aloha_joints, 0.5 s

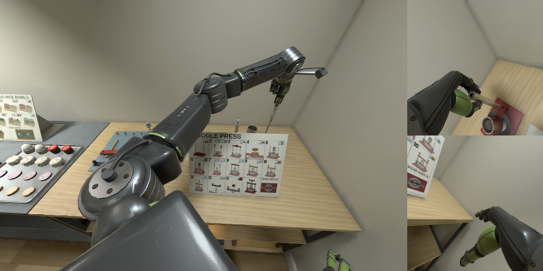R joints 26 47 -90 129 -47 -86 96, 368 -135 71, 58 0 -81, 81 -2 58, 96, tips 15 -12 123, 21 106 124, 4 106 125, -13 107 122, -28 104 102. L joints 95 28 -78 47 60 -75 41, 709 298 329, -1 0 -100, -93 -37 1, 11, tips 15 -33 124, 23 -59 125, 6 -58 125, -10 -43 56, -22 -42 51. Torso joints 453. Base. Head 51 43. Camera 76 65 648, 46 57 -68, 78 -63 0
[1.659, 0.483, -1.364, 0.823, 1.045, -1.312, 0.715, 0.11, 0.015, -0.033, 0.124, 0.023, -0.059, 0.125, 0.006, -0.058, 0.125, -0.010, -0.043, 0.056, -0.022, -0.042, 0.051, 0.453, 0.813, -1.571, 2.252, -0.822, -1.493, 1.678, 1.00, 0.015, -0.012, 0.123, 0.021, 0.106, 0.124, 0.004, 0.106, 0.125, -0.013, 0.107, 0.122, -0.028, 0.104, 0.102, 0.453, 0.000, 0.000, 0.000, 0.895, 0.742]

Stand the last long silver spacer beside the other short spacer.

[1.670, 0.497, -1.418, 0.849, 1.080, -1.293, 0.742, 0.00, 0.017, -0.047, 0.119, 0.021, -0.048, 0.121, 0.006, -0.052, 0.123, -0.011, -0.042, 0.056, -0.021, -0.041, 0.052, 0.454, 0.814, -1.570, 2.258, -0.820, -1.495, 1.674, 1.00, 0.015, -0.012, 0.123, 0.021, 0.106, 0.124, 0.004, 0.106, 0.125, -0.013, 0.107, 0.122, -0.028, 0.104, 0.102, 0.451, 0.000, 0.000, 0.000, 0.892, 0.741]
